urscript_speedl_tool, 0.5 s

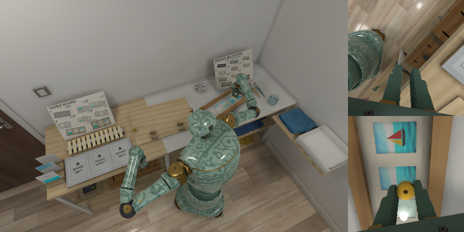R 527 1293 1131, -1 100 0, 75 0 -66, 24. L -232 1236 466, 0 100 0, -75 0 66, 14. Base. Camera 1382, -1 82 58, 100 1 0

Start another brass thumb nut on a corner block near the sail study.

speedl(in_tool([0.133, 0.171, 0.009, -0.01, 0.00, -1.01]), a=5) # right
rq_move(255) # right
speedl(in_tool([0.000, 0.000, 0.000, 0.00, 0.00, 0.00]), a=5) # left
rq_move(223) # left
set_base([0.000, 0.000, 0.000])
